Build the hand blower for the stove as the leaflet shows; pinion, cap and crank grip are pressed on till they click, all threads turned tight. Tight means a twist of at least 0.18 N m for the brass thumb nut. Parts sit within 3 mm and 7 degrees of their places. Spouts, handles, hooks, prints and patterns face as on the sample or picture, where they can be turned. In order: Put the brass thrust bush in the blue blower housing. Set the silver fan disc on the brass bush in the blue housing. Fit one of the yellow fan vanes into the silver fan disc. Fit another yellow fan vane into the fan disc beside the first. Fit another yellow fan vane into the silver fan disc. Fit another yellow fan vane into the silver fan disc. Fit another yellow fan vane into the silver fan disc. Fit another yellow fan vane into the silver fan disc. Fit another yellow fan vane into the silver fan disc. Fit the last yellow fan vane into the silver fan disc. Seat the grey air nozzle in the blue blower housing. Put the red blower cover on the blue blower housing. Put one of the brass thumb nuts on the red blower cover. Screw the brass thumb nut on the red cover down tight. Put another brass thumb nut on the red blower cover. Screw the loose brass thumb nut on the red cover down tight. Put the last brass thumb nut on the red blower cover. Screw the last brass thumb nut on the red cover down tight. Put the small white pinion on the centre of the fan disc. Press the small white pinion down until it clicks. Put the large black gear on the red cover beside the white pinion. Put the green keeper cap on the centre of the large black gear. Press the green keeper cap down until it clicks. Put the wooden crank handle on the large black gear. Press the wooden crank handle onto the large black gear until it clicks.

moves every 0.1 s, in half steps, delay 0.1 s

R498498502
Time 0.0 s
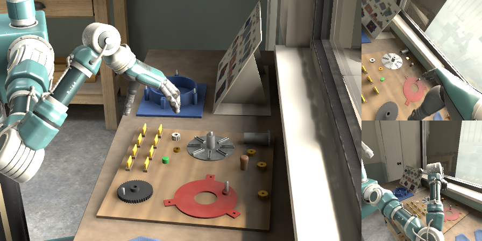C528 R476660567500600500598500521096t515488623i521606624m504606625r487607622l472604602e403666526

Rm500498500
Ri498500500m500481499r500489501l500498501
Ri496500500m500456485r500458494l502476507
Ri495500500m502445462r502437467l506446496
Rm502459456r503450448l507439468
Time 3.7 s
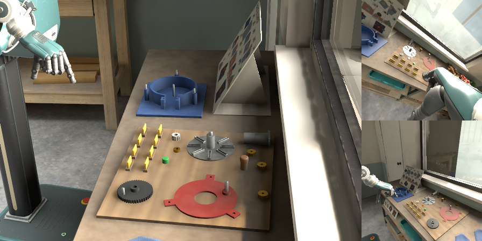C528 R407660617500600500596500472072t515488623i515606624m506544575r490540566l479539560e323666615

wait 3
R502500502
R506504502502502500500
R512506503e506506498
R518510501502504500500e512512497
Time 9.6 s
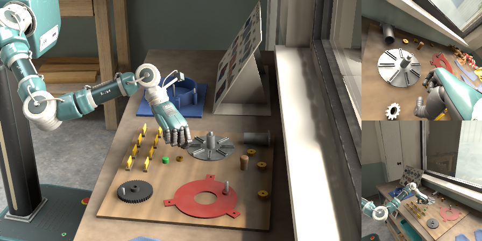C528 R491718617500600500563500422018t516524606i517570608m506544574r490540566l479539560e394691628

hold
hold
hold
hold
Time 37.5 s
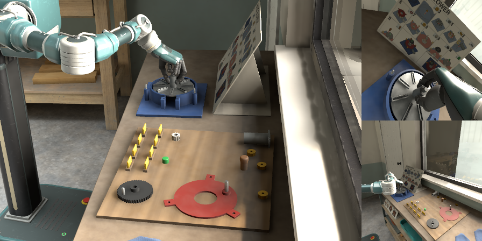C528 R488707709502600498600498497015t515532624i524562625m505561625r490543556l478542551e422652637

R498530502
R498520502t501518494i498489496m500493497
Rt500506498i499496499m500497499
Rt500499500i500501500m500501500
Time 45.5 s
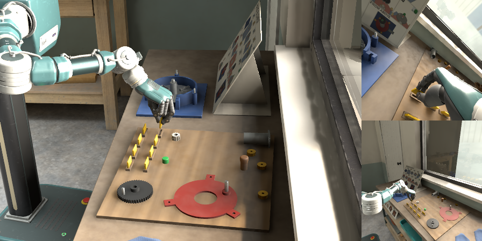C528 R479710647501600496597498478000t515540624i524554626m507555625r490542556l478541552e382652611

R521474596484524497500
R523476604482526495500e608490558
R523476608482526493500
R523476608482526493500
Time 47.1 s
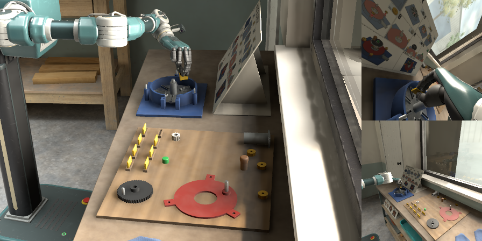C528 R497705719508588454563460434000t515540624i524554626m506555625r490543556l478542551e441652685

R500520502
hold
hold
hold
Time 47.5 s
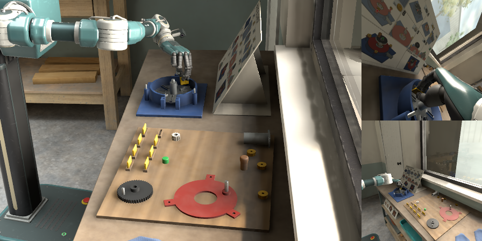C528 R498708719509588454563459434000t515540624i524554626m506555625r490543556l478542551e441655686

hold
hold
R496498500t501508497
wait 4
R498500500
hold
hold
hold
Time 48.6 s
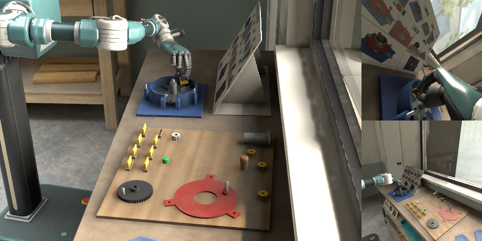C528 R497708719509588454563459434000t515540624i524554626m506555625r490543556l478542551e441655686

R500506498500500502500
R500512496
R498512496498502502500
R496508498
R496504502500500500500
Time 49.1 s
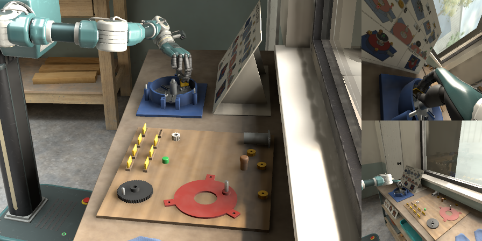C528 R497710718507588454563460433000t515540624i524554626m506555625r490543556l478542551e441656686

R496502502502500500500e498512496
R498500504506500504500e498516496
R500500502508502507500e498514496
R504500502511504509500
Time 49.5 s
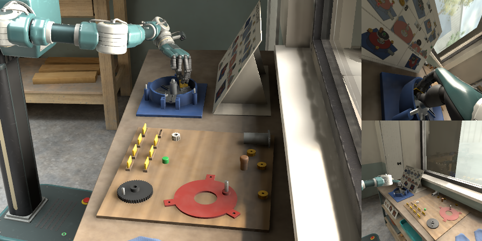C528 R497711718506589455563462433000t515540624i524554626m506555625r490543556l478542551e441658685

R506500500515504509500
R508498499517504509500
R506498494520502507500
R503502492526500502500
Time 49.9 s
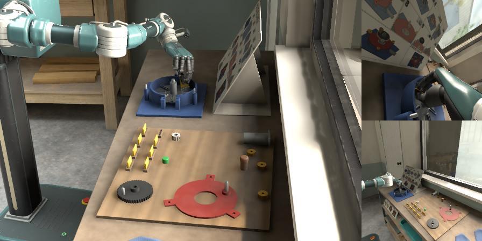C528 R498711719499593464563473428000t515539624i524554626m506555625r490543556l478542551e440659684

R497504488530500496500e492502445
R495508488533502492500e488506441
R497506490531502492500e488506447
R496504496520500495500e490508465
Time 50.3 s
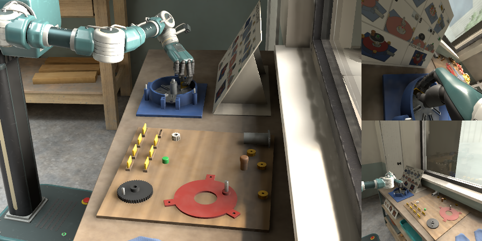C528 R498712717500599483563487423000t515540624i524554626m506555625r490543556l478542551e439660674

hold
R498500502
hold
hold
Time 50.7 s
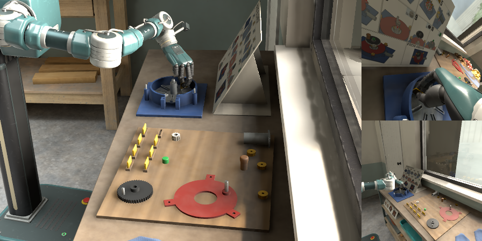C528 R498713717502600492563493422000t515539624i524554626m506555625r490543556l478542551e437661669

hold
hold
R500502502
hold
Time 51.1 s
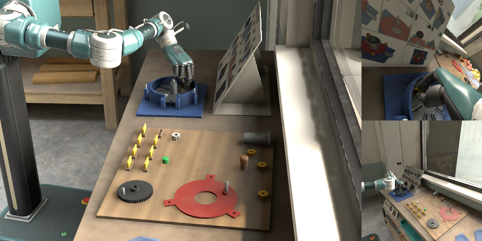C528 R498713717502600492563492423000t515539624i524554626m506555625r490543556l478542551e437661669

hold
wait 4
Rt500504499i499497499m500498499
Rt500501500i500499500m500499500
Rt500499500i500501500m500501500
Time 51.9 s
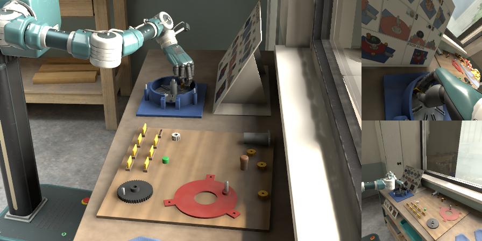C528 R498713717502600492563492423000t515539624i524554626m506554625r490543556l478542551e438661670

Rt500499500i500502500m500502500
Rt500498500i500503500m500503500
Rt500497500i500503500m500503500
Rt500494500i500506500m500506500r500500503l500498503
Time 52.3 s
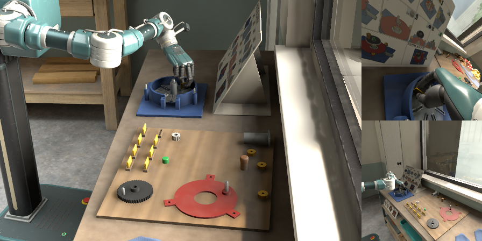C528 R498713717502600492563492423004t514537624i524556626m506556625r490543556l478542551e438661670

Rt501495500r500499503l500499503
Rr500498507l500499503
Rr500499504l501498505
hold
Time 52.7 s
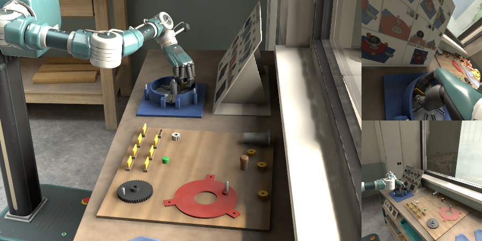C528 R498713717502600492563492423015t515532624i524562626m506562625r490541559l478541554e437661670

Rr500500502l500500503
Rr500500502l500500502
Rr500500502
R498494502r500500502
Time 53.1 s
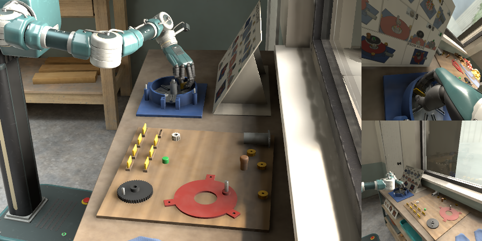C528 R498713717502600492563492423016t515532624i524562626m506562625r490541563l478540558e437661670

R498488502l501500501
R498478500
R496468496r500499501
R493458487500496500500
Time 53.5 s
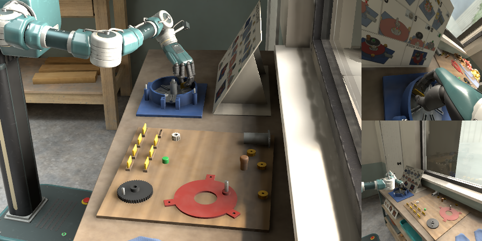C528 R498711717502600492563492423016t515532624i524562626m506562625r490541565l479539559e438660669

R486450473500492500500e492466463
R477450454500486500500e482448439
R468460434502480502500e468450414
R462476417502476502500e451470396
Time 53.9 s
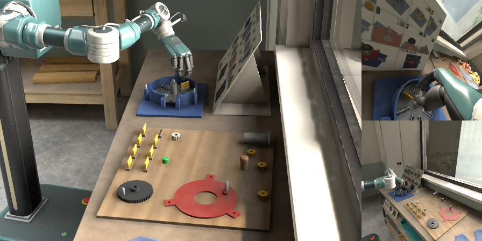C528 R496702711503600492567492426016t515532624i524562626m506562625r490540566l479539560e436653662

R456494405502474502500e436492387
R453504401502472502500e422500386
R453514399504472502500
R453516401504470502500
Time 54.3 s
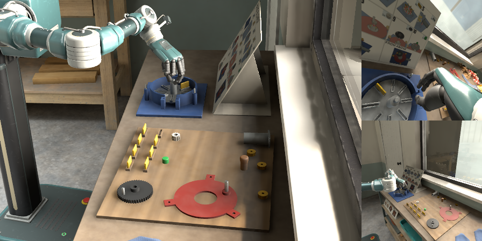C528 R488699692502600494579494439016t515532624i524562626m506562625r490540566l479539560e423649639

R453518399502470502500
R453516399502472502500
R453518399502472502500
R453518403502472500500
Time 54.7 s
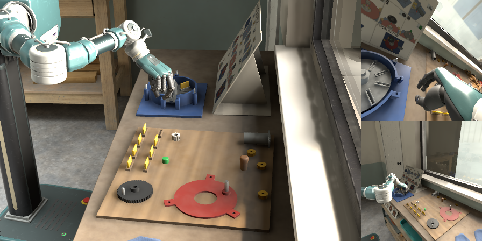C528 R478703671502600496590497457016t515532624i524562626m506562625r490540566l479539560e401651620

R454520405502472500500
R462520415502476500500
R469520432502480500500
R477516452502486500500
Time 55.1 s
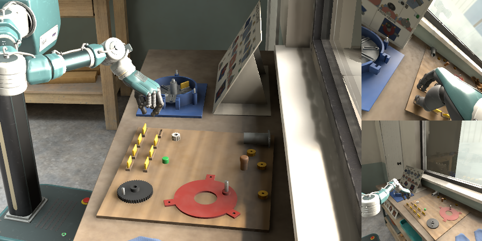C528 R469708651501600498597498475016t515532624i524562626m506562625r490540566l479539560e377653610

R486514473500492500500
R493510487500496500500
hold
hold
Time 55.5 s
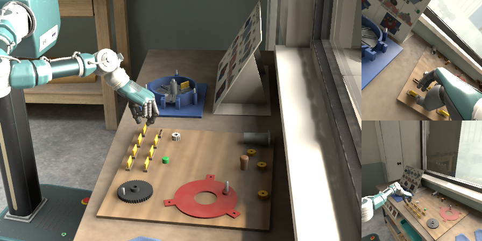C528 R466711644501600499598498482016t515532624i524562626m506562625r490540566l479539560e369654608

hold
hold
R500498504
R500496506
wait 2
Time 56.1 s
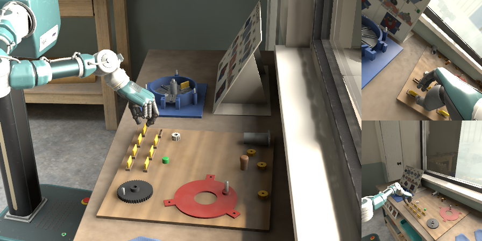C528 R466711644501600499598499482016t515532624i524562626m506562625r490540566l479539560e369654608

hold
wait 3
R500506502
R500514500e502494500
R500522500500500502500e504496500
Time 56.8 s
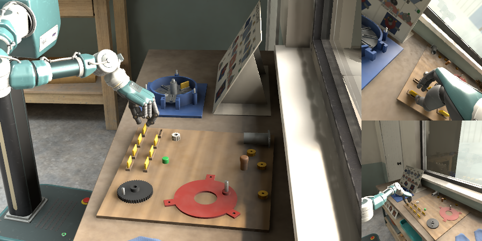C528 R466711644501600499598499482016t515532624i524562626m506562625r490540566l479539560e369654608

R500522502t500503500i500496500m500497500e502504500
R498520502t500505500i500493500m500495500
R498512502t500505500m500495500
Rt500505500i500493499m500495500
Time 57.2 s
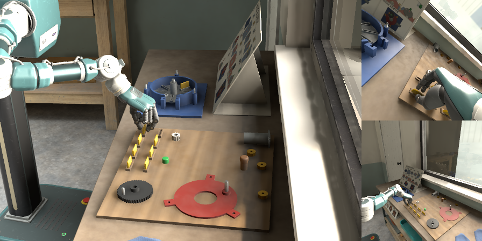C528 R466716644500600499598499482009t515535625i524558626m506559625r490540566l479539560e370654608

Rt500505500i500494499m500495500
Rt500505500m500495500
Rt500502499i500499499m500499499
Rt500506498i499497499m500499499r500500499l500500499
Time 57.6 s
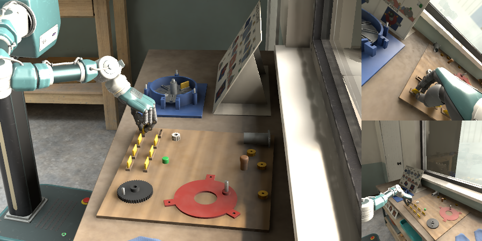C528 R466716644501600499598499482001t515538625i524553626m506554626r490540566l479539560e370654608

Rt501510496i498495498m500497498r500500497l500500497
Rl501500497
Rm500496498r500500497
Ri499494498r500500497l501501498
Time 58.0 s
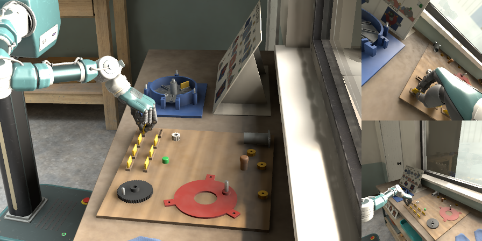C528 R466716644501600499598499482000t515539624i524554626m506554625r490540563l479539557e370654608

Rl500500498
Rr500500497l500500498
Rr500500497l500500498
hold
Rr500501498l500501498
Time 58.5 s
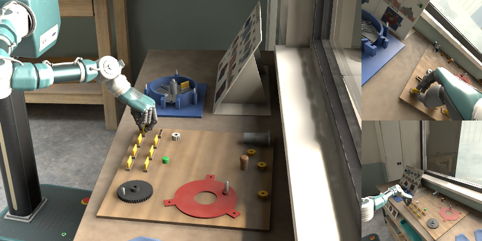C528 R466716644501600499598499482000t515539624i524553626m506554625r490540559l479540554e370654608

R498494502
R500486504
R501476512498498498500r500501499l500501499
R504470524
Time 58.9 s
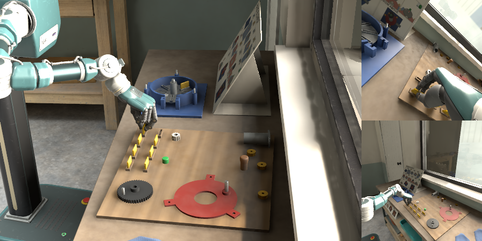C528 R466714644501600499598499482000t515539624i524553626m506554625r490541558l479541552e369654608

R509466543496498496500
R516462563494498494500r499501499
R522464584491498489500
R525470596491498487500e575496521
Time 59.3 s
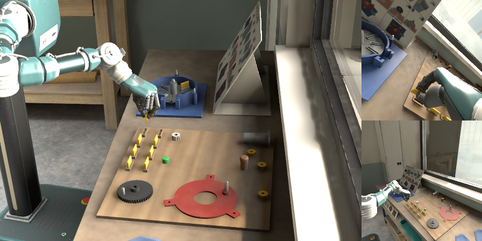C528 R469707654504600496599495484000t515539624i524553626m506554625r490542557l478541551e374653609

R525474604491498487500
R525472606491498487500
R527472608491498487500
R527474608491498487500
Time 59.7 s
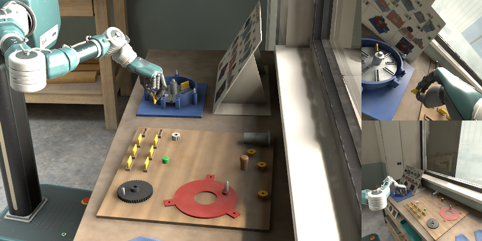C528 R475702674514599490598485486000t515539624i524553626m506554625r490542556l478541551e391653615

R527474608489498487500e598496563
R527474608489496487500e595492573
R527478608491496485500e587492576
R525488606491498487500e582498584
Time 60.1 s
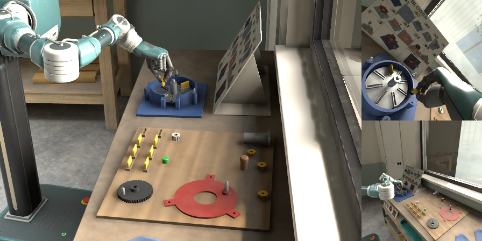C528 R481697696523596483596475489000t515539624i524553626m506554625r490542556l478541551e412653628

R525502600491498487500e574508589
R524516594491498489500e562516584
R519532575493498489500e545524571
R512542557495498492500e530526554
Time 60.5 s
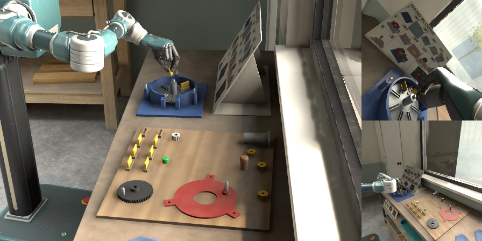C528 R487698715531592478594467492000t515539624i524553626m506554625r490542556l478541551e427654645

R506546534e516528533
R503542520e508524523
R501532508
R500520504
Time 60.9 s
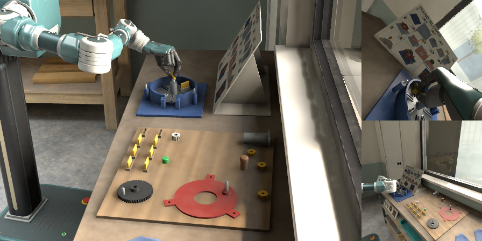C528 R488707722534591476593464494000t515539624i524553626m506554625r490542556l478541551e432659654

hold
hold
hold
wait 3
R500504500500504494500
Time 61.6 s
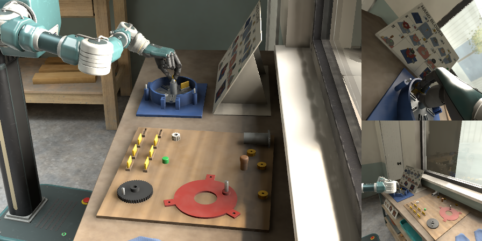C528 R488708722534591476593464494000t515539624i524553626m506554625r490542556l478541551e432660654

R502510500501508490500
R500512500
R500508500498504498500
R498506500
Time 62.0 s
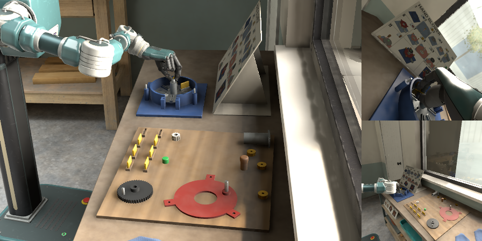C528 R489710721537590475591460490000t515539624i524553626m506554625r490542556l478541551e432662655

R496504502500500502500
R496502504502500506500
R498500504501502510500
R502500506501504514500
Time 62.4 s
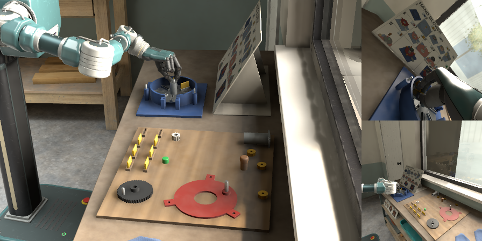C528 R488711721534591475592463489000t515539624i524553626m506554625r490542556l478541551e432663655

R505498508503504518500
R507498509505504520500
R508500507507504521500
R508502499517502519500e495500490
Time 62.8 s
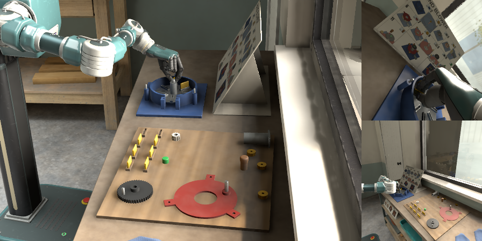C528 R489711722521595477596475486000t515539624i524553626m506554625r490542556l478541551e433662657

R507504492525502518500t502509498r500501499
R507506488529502516500
R505510492527500516500
R502506496517500509500
